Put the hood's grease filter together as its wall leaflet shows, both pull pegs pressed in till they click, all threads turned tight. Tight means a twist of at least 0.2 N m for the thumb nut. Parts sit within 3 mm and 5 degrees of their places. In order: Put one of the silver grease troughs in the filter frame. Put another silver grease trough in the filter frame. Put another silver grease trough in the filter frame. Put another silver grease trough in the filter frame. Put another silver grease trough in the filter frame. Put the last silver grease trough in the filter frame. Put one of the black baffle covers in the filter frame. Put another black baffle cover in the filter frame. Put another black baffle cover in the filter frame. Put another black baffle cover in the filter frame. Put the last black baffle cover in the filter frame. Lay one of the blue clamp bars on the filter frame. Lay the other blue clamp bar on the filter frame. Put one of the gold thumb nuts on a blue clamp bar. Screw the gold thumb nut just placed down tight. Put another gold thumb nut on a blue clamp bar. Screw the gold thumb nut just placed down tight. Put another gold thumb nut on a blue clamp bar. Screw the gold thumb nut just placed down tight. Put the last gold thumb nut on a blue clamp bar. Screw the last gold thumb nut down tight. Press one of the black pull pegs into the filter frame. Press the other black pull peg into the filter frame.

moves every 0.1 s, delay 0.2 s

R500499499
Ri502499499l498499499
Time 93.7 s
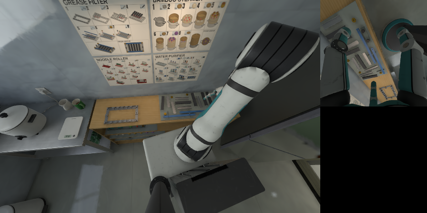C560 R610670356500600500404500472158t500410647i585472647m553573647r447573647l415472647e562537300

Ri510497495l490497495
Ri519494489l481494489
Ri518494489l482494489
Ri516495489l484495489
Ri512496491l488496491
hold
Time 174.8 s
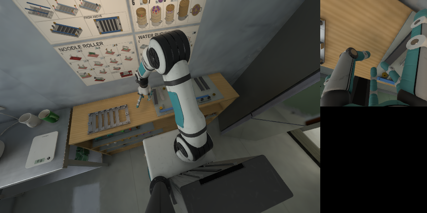C560 R480686382500600500599500485038t500473647i612463630m516522647r484522647l387463629e512548321

R554500523501477500500
R549500520501479499500
R537500514500484499500
R524500509500490499500
R511500504
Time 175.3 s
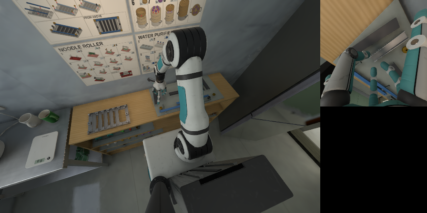C560 R505686392500600500597500523038t500473647i612463630m516522647r484522647l387463629e522548325

hold
R500499499500500500500
hold
R501499500
R501500500
R501506500
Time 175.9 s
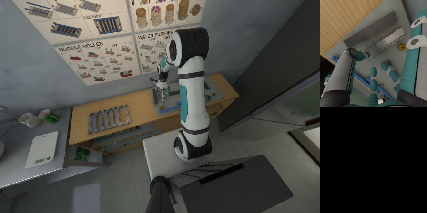C560 R509687394500600499596500529038t500473647i612463630m516522647r484522647l387463629e525549327

R500514500
R500524501
R500529502501501500500
R501526501
R501519500
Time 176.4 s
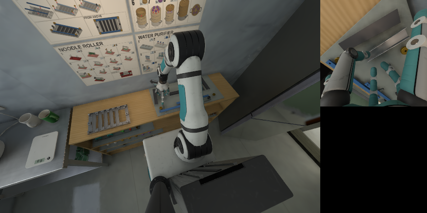C560 R509695394500600499596500528038t500473647i612463630m516522647r484522647l387463629e524552330

R501512499
R501508499
hold
hold
hold
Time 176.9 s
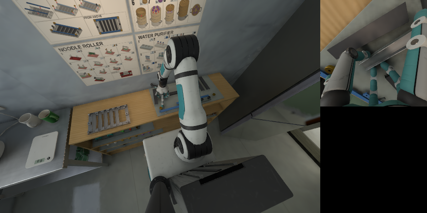C560 R509703395500600500596500528038t500473647i612463630m516522647r484522647l387463629e523558336

Rt500502500m499498500r501498500
Rt500505500m497495500r503496500
Rr503496500
Rt500505500m496495500r503495500
Rt500502499m498498499r501498499
Rt500506497i498501502m496495497r503495497l503501503
Rt500511494i494502505m494492494r505492495l505502505
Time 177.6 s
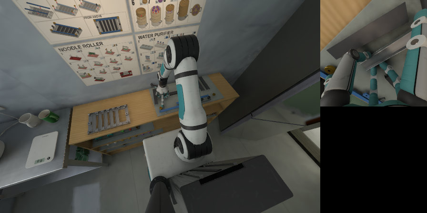C560 R509703395500600500596500528031t500476648i612463630m514519648r486519648l387463629e523558336

Rt500512494i494502505m495491495l506502505
Rt500512494i494502505r505491495l506502505
R501497499i494502505r503492496l506502505
R501492500i494502505m498491496l506502505
R500484500i494502504l506502504
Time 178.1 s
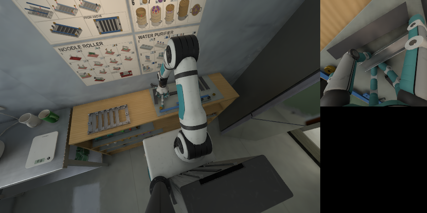C560 R509703395500600500596500528028t500477646i606466635m511518646r488518646l394466635e523558336

R500476499i494502504r502491497l506502504
R496471496l506502504
R490469492i495502503l506502504
R479475484
R467483477
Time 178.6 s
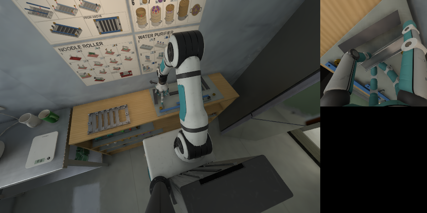C560 R507692394500600500596500528028t500477647i598468641m512518646r488518646l403469641e523553330

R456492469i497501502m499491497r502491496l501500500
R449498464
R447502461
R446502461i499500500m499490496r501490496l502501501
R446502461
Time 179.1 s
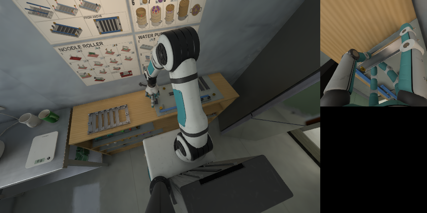C560 R483687377501600500596499528028t500477647i593470644m512518646r488518646l406470643e513546319

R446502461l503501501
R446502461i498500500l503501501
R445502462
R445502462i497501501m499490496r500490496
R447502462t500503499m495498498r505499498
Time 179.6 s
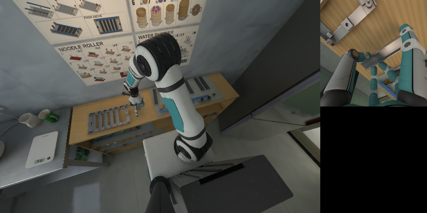C560 R456688359501600501596499528020t500482644i591470644m512513645r488514645l410471645e502547312

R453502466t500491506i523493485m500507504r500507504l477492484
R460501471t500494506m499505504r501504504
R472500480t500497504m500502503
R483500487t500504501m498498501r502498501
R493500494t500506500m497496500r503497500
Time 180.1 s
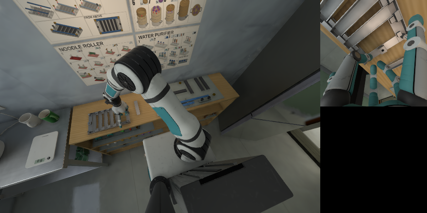C560 R430690342501600501596499528019t500482647i609465633m510514646r490514646l392465633e489551305

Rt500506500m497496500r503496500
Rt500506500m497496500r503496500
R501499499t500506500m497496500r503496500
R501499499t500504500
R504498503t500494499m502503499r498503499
